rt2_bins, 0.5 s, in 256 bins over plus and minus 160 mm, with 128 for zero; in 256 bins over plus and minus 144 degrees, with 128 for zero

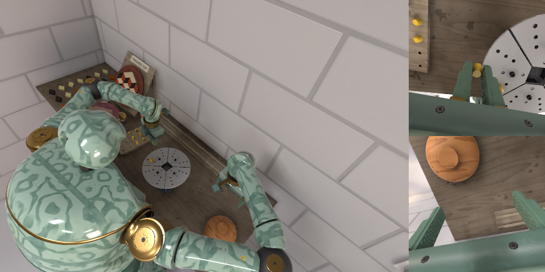R 409 -320 192, 0 0 -100, 13 99 0, 99. L 427 102 161, 0 1 -100, -24 -97 -1, 15. Base. Camera -29 -420 992, 58 33 -75, 59 -80 10

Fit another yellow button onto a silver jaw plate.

0 128 128 128 128 128 128 25 131 94 113 128 128 128 255 128 128 128
